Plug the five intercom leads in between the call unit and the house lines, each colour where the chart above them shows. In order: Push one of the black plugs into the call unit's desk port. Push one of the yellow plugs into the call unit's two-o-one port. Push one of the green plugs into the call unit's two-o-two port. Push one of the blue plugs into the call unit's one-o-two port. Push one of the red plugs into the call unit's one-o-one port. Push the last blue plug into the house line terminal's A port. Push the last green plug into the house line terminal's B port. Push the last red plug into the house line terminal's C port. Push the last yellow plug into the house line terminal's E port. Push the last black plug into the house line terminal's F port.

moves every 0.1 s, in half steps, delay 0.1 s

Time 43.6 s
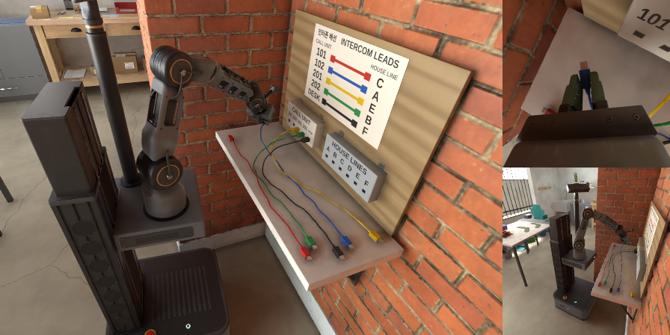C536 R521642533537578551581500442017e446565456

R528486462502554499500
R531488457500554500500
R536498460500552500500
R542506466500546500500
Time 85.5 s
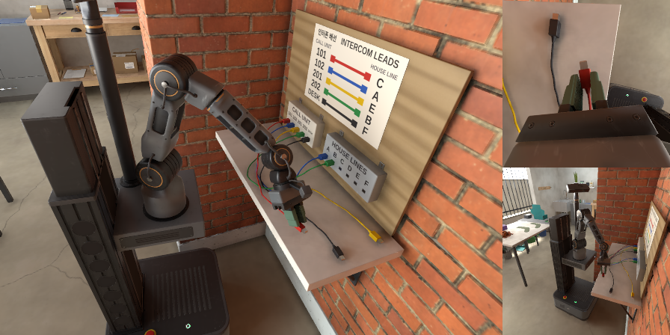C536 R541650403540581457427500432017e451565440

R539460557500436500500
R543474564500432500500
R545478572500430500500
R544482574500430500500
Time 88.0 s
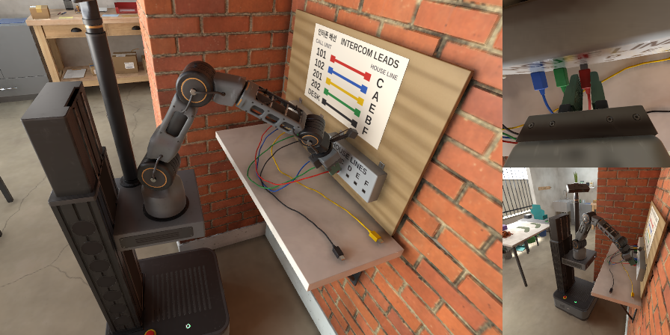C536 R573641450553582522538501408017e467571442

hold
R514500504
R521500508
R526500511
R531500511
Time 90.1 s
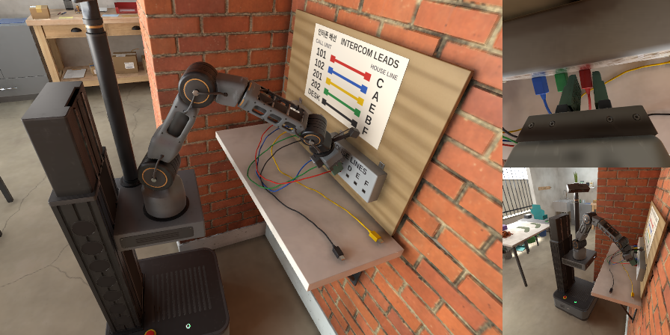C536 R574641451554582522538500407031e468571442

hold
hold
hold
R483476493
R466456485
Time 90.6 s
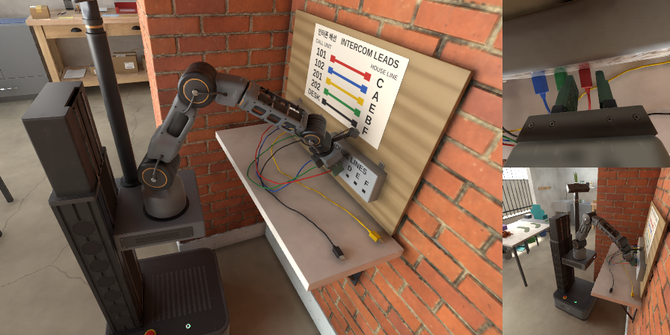C536 R573639450553582522538500407032e466570442

R466458485
R481478493
hold
hold
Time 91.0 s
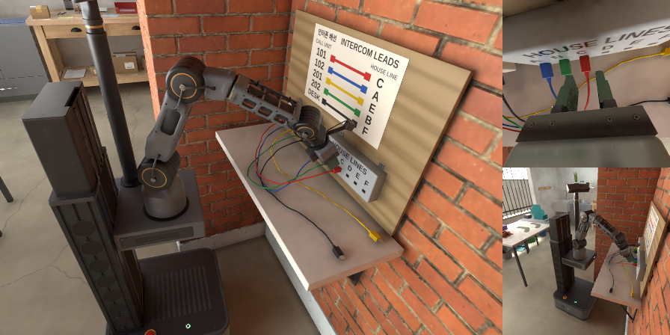C536 R568633449554582522538500407032e461568442

R500500500
hold
R501500496500502500516
R508502470499512498500
R515504441499526498500
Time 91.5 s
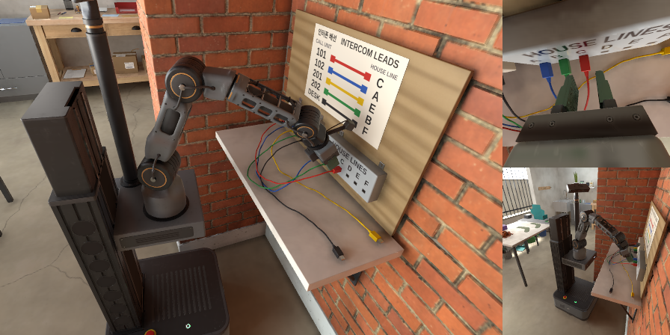C536 R569634446555581520535500406032e461568442

R521506414501538497500
R525508400501546496500
R528512389499552496500
R530514388499556496500
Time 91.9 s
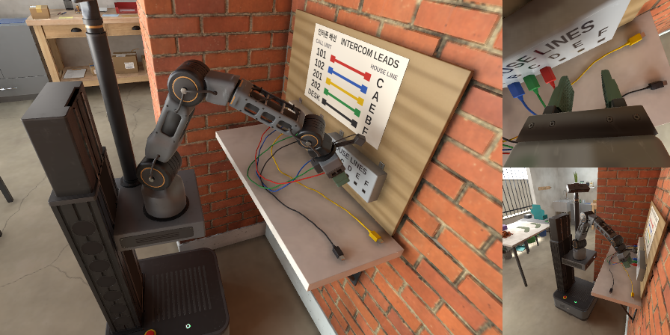C536 R574635426560580502503500400048e464570438

R536526399499556496500
R541538416498552494500
R545552442499542496500
R546558465499532496500
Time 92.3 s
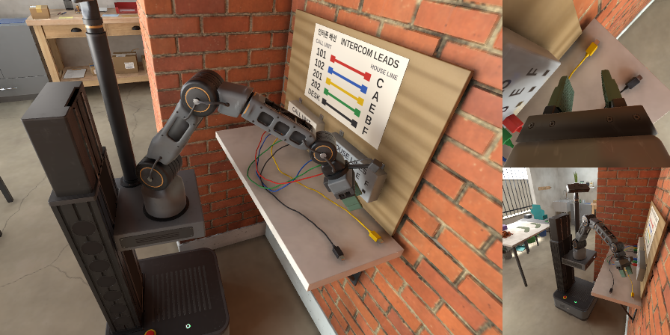C536 R582643408558578479467500406048e475576434

R541554483499524498500
R532546494499518498500
R520530498499512498500
R510514499
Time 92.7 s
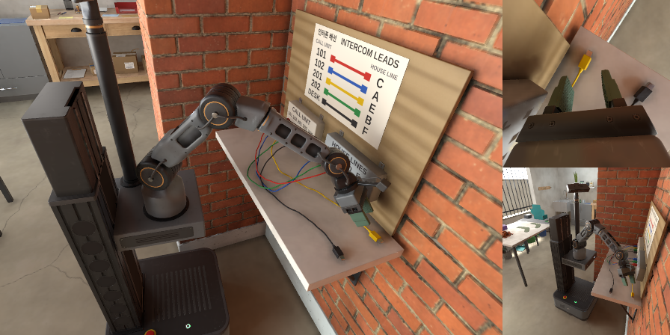C536 R590653405556578471453500412048e484583434

R502504499500502500500
hold
hold
hold
R513514494500504500500
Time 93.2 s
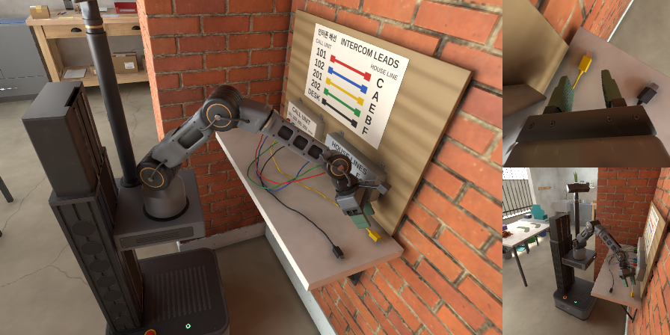C536 R590653405556578471453500412048e484583434

R523530487500510500500
R527540485
R525534486500504500500
R521528487
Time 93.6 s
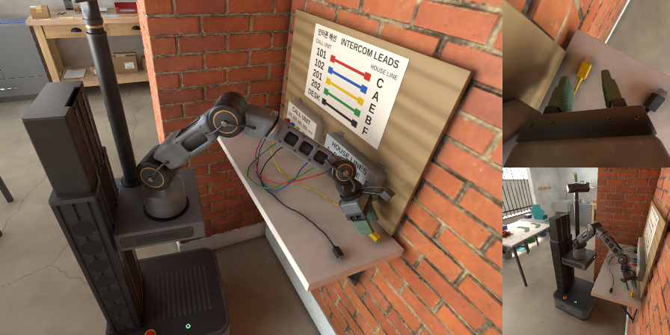C536 R594659403554578468449500414048e490590433

R517524488
R510514493
R505506496
R502502499
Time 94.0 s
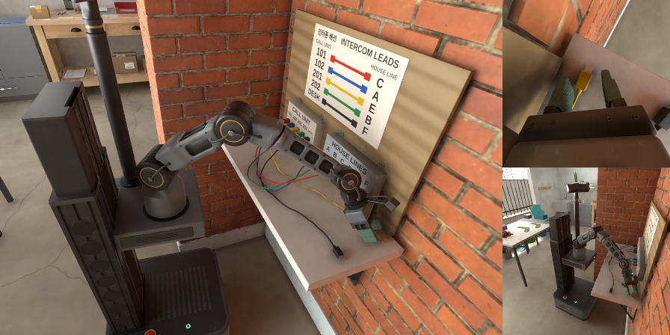C536 R597663401554578468448500414048e493593432

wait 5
R501500502
hold
hold
hold
R500500500500502500460
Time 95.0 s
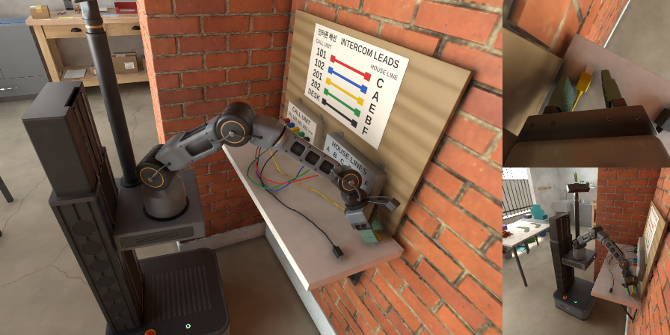C536 R598664401554578468448500414048e493593432

R500502500500502500460
R500502500500500500460
hold
R499500498500500500460
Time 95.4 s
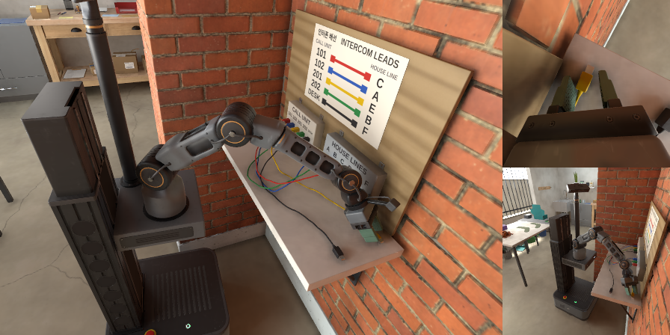C536 R598664401554578467448500415031e493594432

hold
R500500500
hold
hold
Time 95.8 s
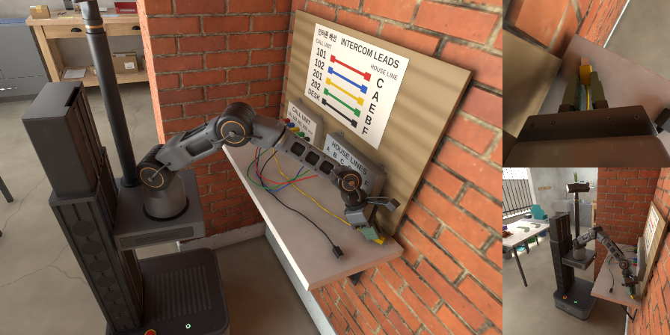C536 R598664401554578467448500415017e493594432

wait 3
R488476495500494500500
R472452492500488500500
R455430495500482500500
R445426505500476500500
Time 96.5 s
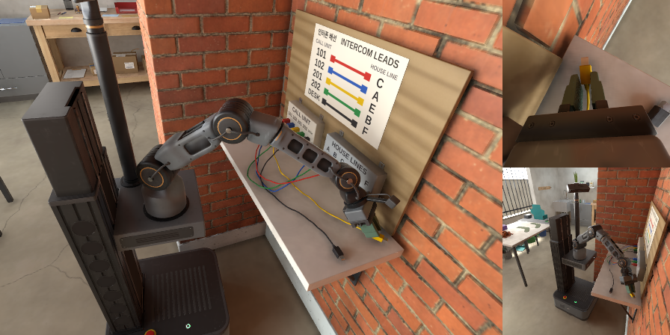C536 R594657400556578471453500412017e487586431

R444434515500464500500
R448450529500450500500
R449464543500442500500
R446468555500440500500
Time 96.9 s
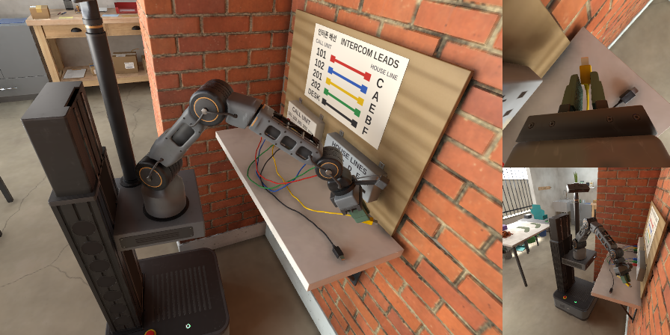C536 R582645404562577488481500402017e473575432

R447476567501440502500
R455484577501442502500
R471496580502448499500
R490504576502458499500
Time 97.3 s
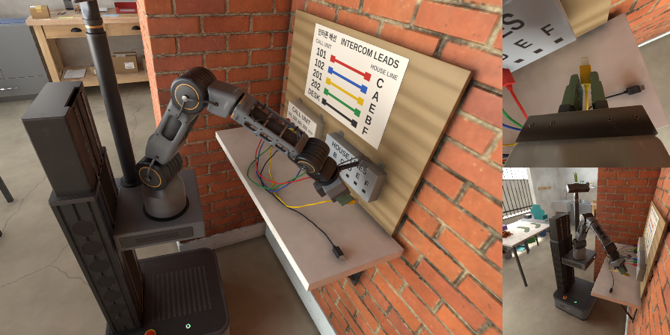C536 R571640420561577517527500404017e465570434

R514508558501474502500
R529508539
R525506521
R516504510
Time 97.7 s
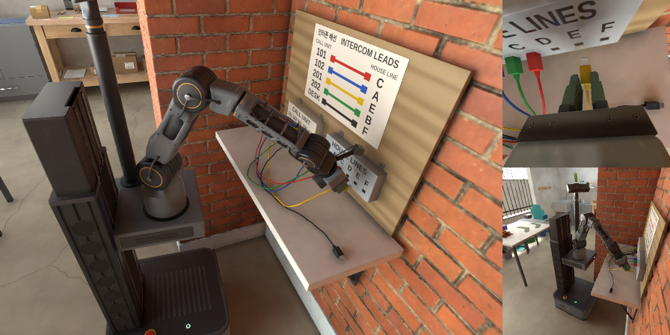C536 R575641429558578524538500407017e469572435

hold
R503500501
hold
hold
hold
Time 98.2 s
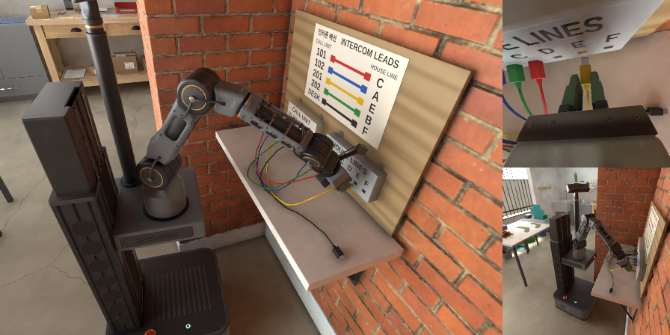C536 R576642430558578524538500407017e470573435

R503496501
R507494502
R512496505
R514500506
R517500507
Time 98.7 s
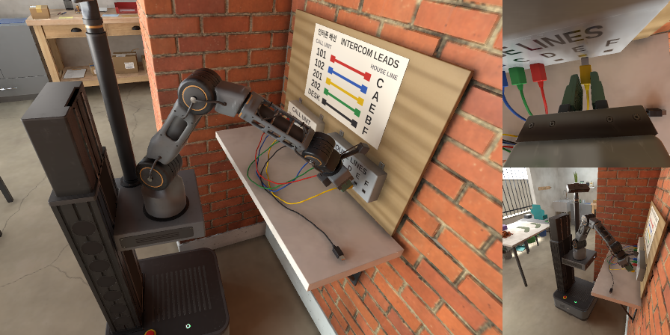C536 R578641431558578524538501407017e471573435

R519498509
hold
R518502509501498496500
hold
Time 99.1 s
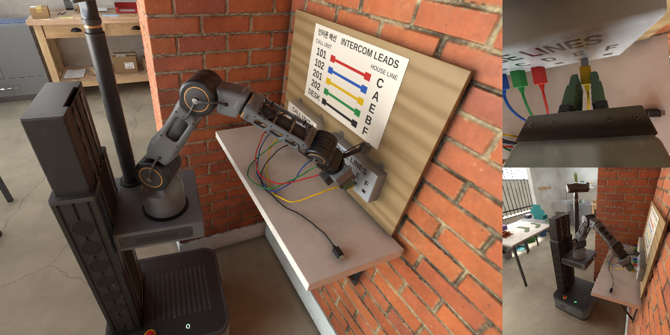C536 R578640431557579523537500407017e471574435

R516506510
hold
R509506508
R503506503
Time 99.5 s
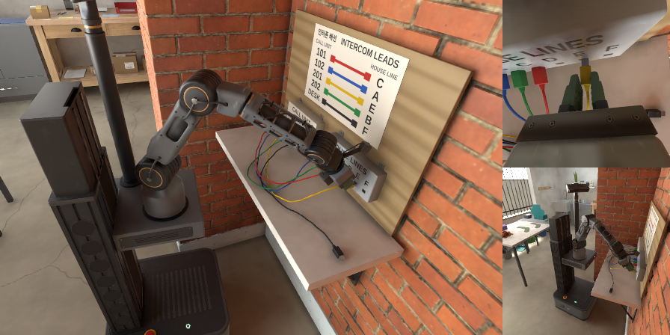C536 R578640431558578524538500407017e471574435

R499506503
R496504501
R497502499
hold
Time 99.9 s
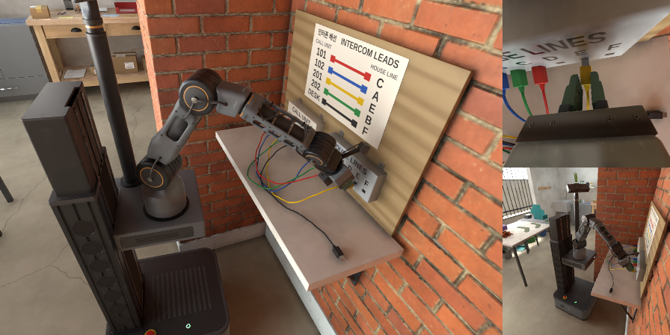C536 R578641432558577524538500408017e471573436

hold
hold
R499498498
R500500500
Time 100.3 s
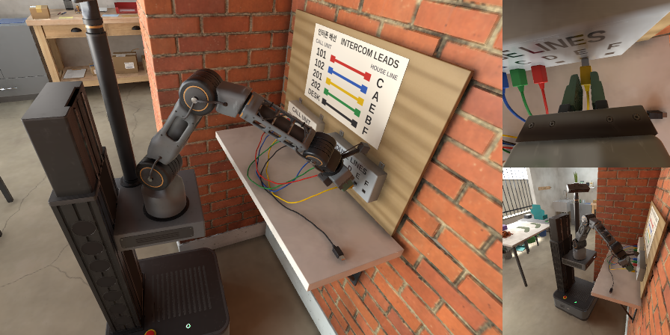C536 R578641431558577524538500408017e471573435

R500500500
R499500498
hold
hold
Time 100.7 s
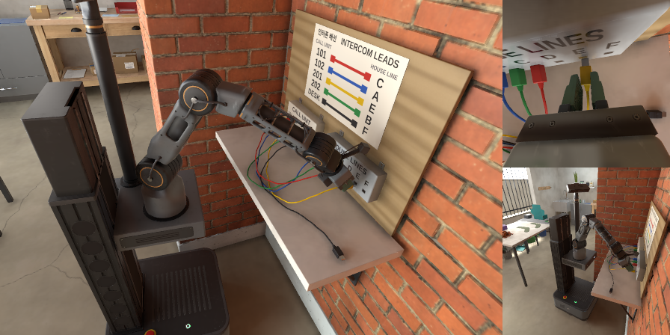C536 R577641431558577524538500408017e471573435

hold
R499500503
R499500504
R504500505
R508500504
R509500503
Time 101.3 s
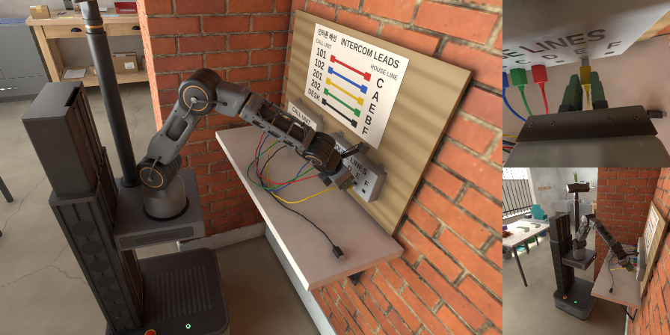C536 R578641431558577524538500408017e471573435

R512500505
R512502505
hold
R506504505
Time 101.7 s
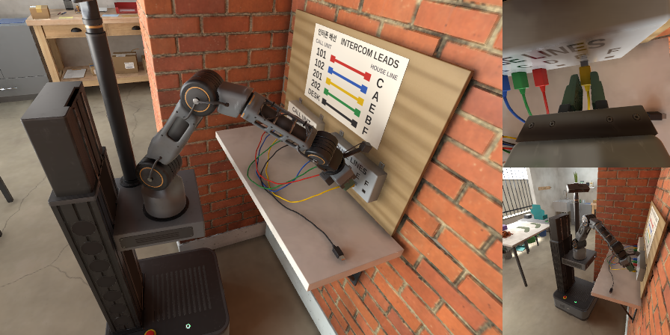C536 R579640432558577524538500408017e472574435

hold
hold
R515504508
R523504512
R527504513
